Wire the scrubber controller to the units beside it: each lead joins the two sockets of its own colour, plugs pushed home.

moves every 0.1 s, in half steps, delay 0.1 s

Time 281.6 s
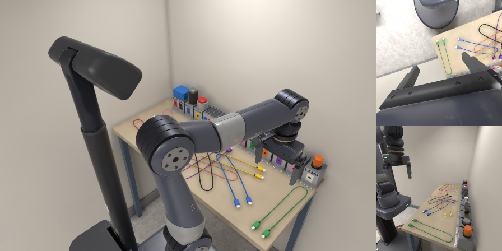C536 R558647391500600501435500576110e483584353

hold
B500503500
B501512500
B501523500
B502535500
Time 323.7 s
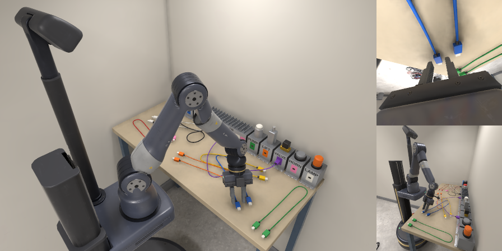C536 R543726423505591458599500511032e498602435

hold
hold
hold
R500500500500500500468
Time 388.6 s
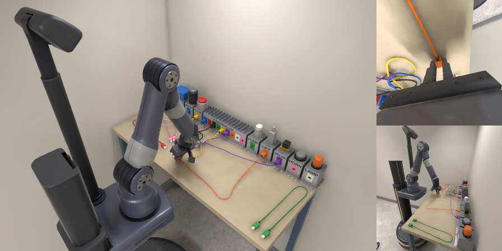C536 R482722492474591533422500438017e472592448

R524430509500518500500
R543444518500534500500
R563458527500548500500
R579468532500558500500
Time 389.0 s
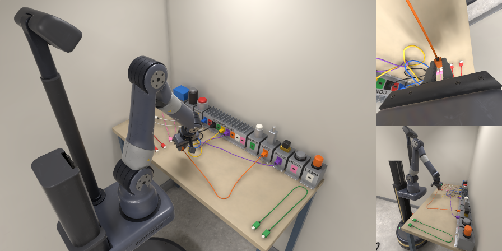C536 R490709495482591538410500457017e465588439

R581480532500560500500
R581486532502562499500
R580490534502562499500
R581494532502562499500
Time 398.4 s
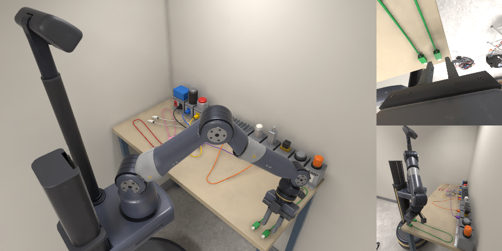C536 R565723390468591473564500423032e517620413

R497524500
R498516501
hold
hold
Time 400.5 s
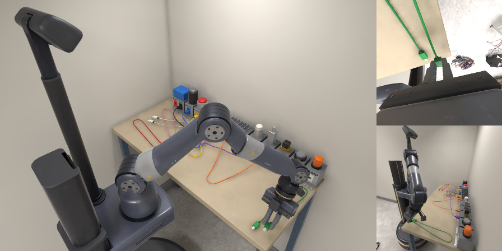C536 R564713392469591472567500426017e512614415

R480454565500454500500
R473464582500444500500
R470474587501440502500
R471476589501438502500
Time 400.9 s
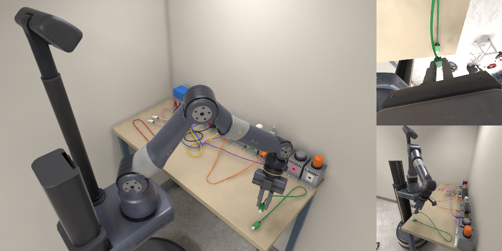C536 R559705409482591462590500457017e501603425

R473478587500438500500
R472482586500438500500
R470484587501438502500
R470484587501438502500
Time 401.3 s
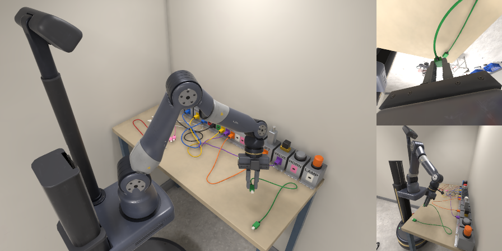C536 R553701427501590457600500503017e489596434

R470486587501438502500
R470490587503440500500
R470492587503438500500
R469494586500438500500
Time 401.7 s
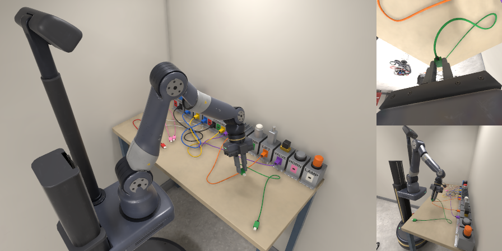C536 R547699447520591463588500547017e478592438

R470496587500438500500
R472498586501440502500
R472500586501438502500
R472502586501438502500
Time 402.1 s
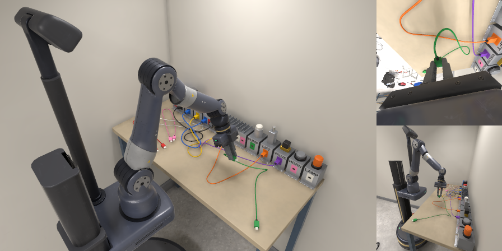C536 R540699466535590475557501582017e471590441

R473504585501440502500
R474506586501440502500
R473508587501438502500
R474510586501438502500
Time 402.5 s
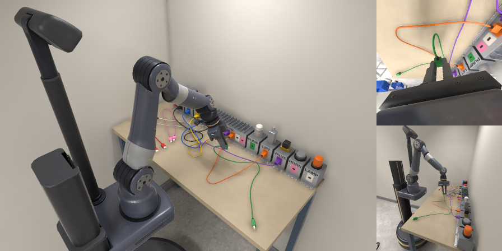C536 R535700485542591493515501599017e468590444

R476512588503438500500
R476514588503438500500
R477516589501438502500
R480518589501438502500
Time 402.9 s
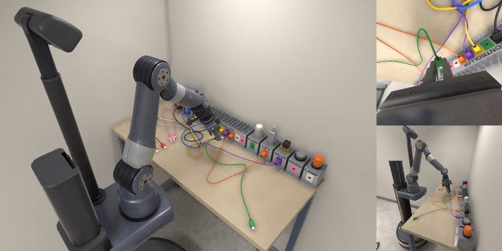C536 R530703505540591513469500595017e468592449

R484520588500438500500
R486522587500442500500
R490530591501460502500
R497538590501480502500
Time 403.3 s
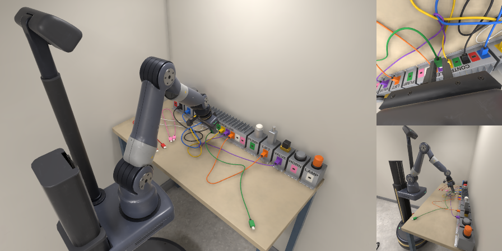C536 R527708524532591527435500576017e472597459

R501540571
R506536543502498499500
R508530522
R511524509
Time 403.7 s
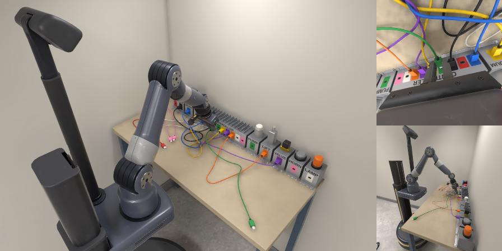C536 R528717536531591529432500573017e476605469

R507514502
hold
hold
hold
hold
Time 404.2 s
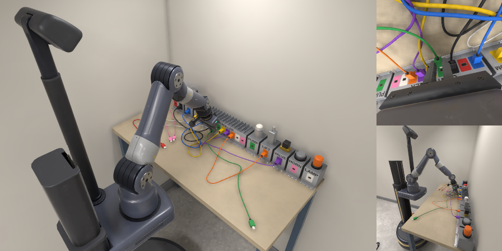C536 R529719537531591529432500573017e477606470

hold
hold
R500498494
hold
R500498497
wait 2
R505498503502498499500
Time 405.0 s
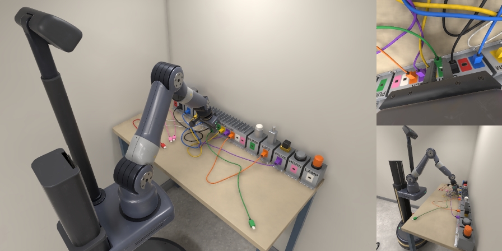C536 R529718536531591529432500573017e477606470

R511498506503498497500
R512498508
R509498508
R508498506
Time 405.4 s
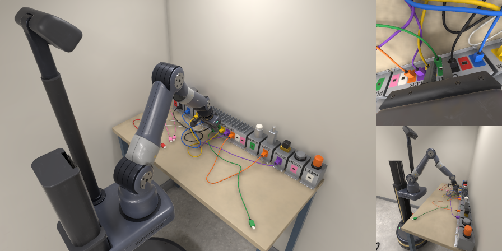C536 R531718538532590530431500573017e478607471

R507498505
R507498505
R507498505
R509498508
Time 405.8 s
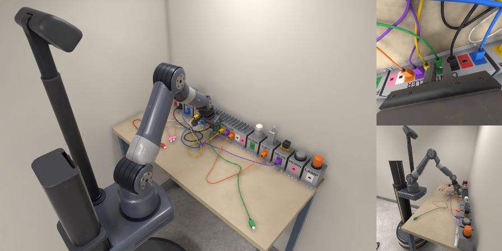C536 R533718539532590530431500573017e479608471

R512498511
R513498512
R519498515
hold
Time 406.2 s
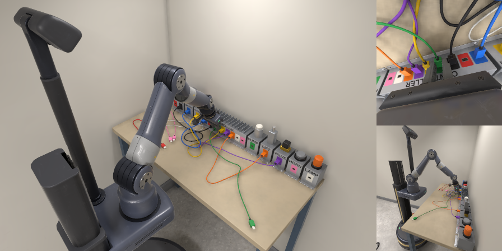C536 R534718541531591529431500573017e480610472

hold
R507498505
R502498499
R499498498
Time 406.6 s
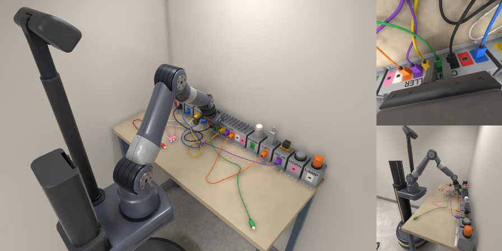C536 R534718541531590530431500573017e480609472

R499498496
R499498496
hold
hold
R499498496500500500510
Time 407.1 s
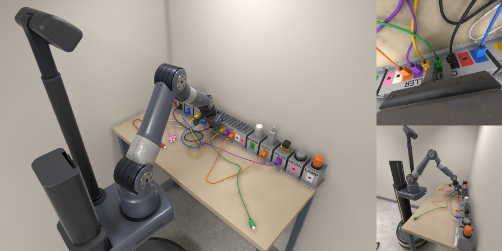C536 R534719541532590530431500573017e480609472

R499498496500500500506
hold
hold
R496492495
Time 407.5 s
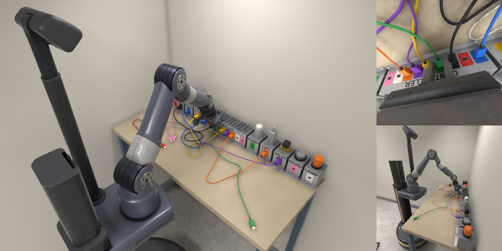C536 R534718540532590530431500573023e480609472

R493482492
R493470480500506500500
R494460457500516500500
R501462428500528500509
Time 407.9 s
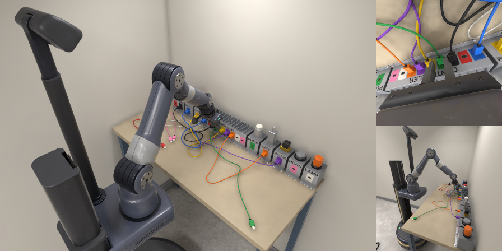C536 R532713536533590528435500576023e477604467

R514472397500542500500
R524484378500552500500
R527488373500556500500
R527490376498560501500
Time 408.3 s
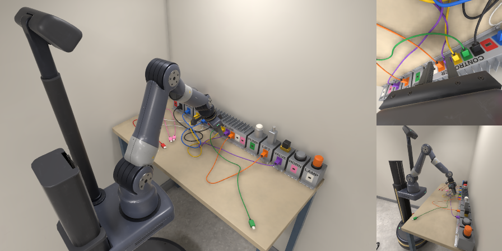C536 R536709512541590516466499594032e474597457

R525490383498560501500
R522494385500560500500
R522496385499560498500
R522498382497560500500
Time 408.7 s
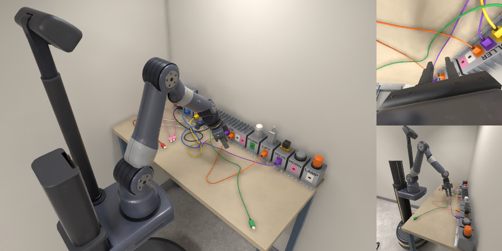C536 R541708487543590497509499600032e474594449

R522498380498560501500
R521502375500560500500
R521504375499558498500
R521504375500556500500
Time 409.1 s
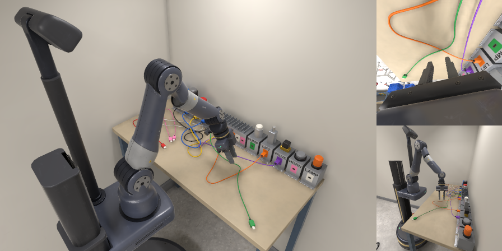C536 R546708461537590478551499586032e477593442

R520506377500556500500
R518510375498554501500
R519512379498552501500
R521512378500552500500
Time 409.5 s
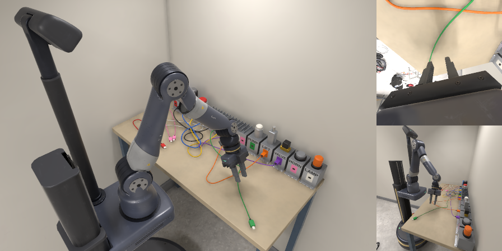C536 R550710434525591466581500559032e483594435

R518512378499550498500
R517512386499548498500
R515512402498544501500
R512508426498534501500
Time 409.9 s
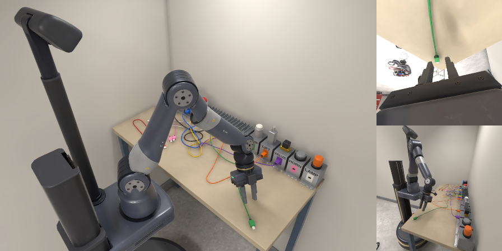C536 R553713410511591460597500526032e491597427

R506506452500522500500
R503502473499512498500
R502500490499506498500
hold
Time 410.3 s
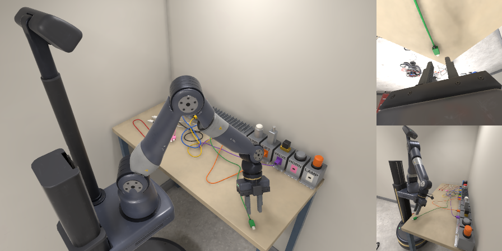C536 R554714403506591458599500515032e494598424

hold
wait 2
R498500501
R497500503
hold
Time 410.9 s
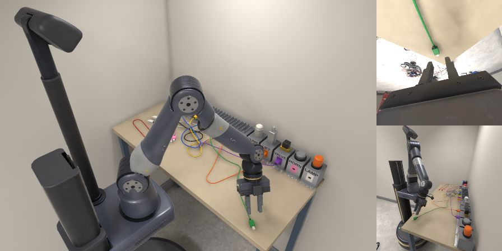C536 R554714404506591458599500515032e494598424

hold
hold
R499510496
R496522493
R494538490
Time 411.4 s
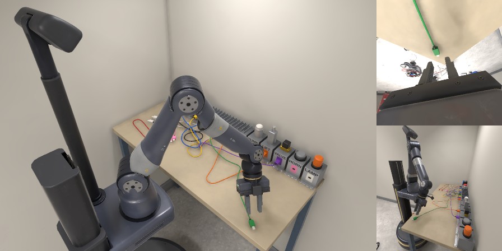C536 R554715403506591458599500515032e496599424

R492550488501498502500
R495546491
R497534497500500500500
R499522498
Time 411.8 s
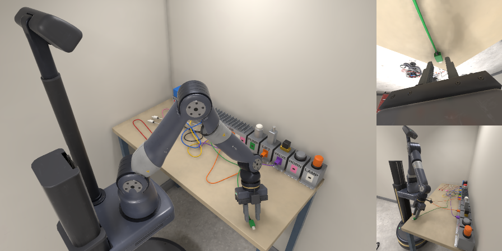C536 R553725401506591459599500515032e501604423

R500514500
R500508500
hold
hold
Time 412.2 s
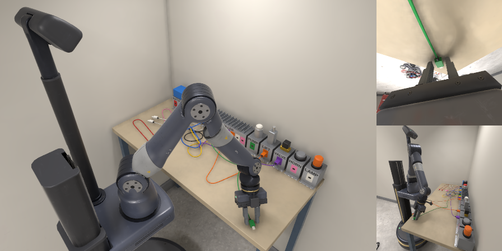C536 R553728401506591458599500515032e503605423

R497498500500500500468
hold
hold
hold
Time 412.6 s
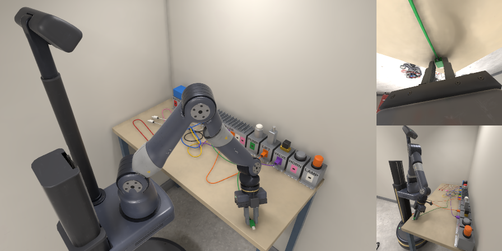C536 R553728401506591458599500515018e503605423

hold
hold
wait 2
R500486500
R500468500
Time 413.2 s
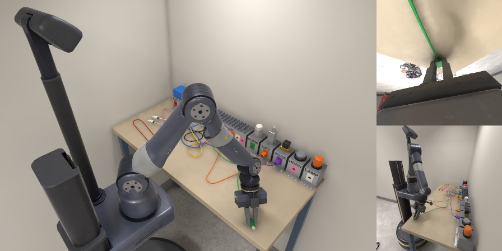C536 R553727401506591458599500515017e502604423

R500444500
R500426503500498500500
R502426520500486500500
R504438541500470500500
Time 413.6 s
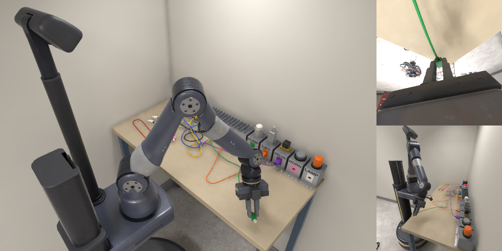C536 R553713403508591459598500520017e492597424

R507456563500454500500
R509466577500442500500
R507474584500438500500
R507478584500438500500
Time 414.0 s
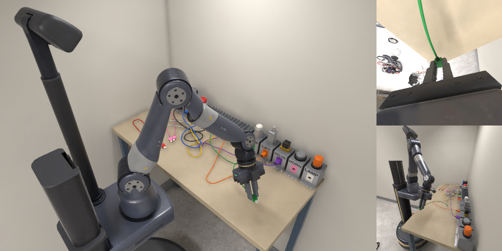C536 R555705419524590465583501556017e483592428

R510482584501438502500
R508486586501438502500
R507490584503438500500
R506494585503436500500
